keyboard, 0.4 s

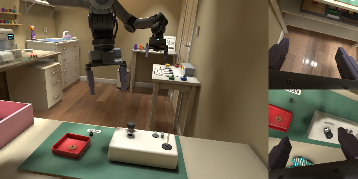R -68 194 551, 15 97 -17, 91 -7 40, 94. L 132 155 1008, -7 72 -69, -100 -3 7, 94. Base. Camera 1190, 2 33 94, 100 -7 0

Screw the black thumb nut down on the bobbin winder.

R> a24 r13 w14 k3 q2 l2
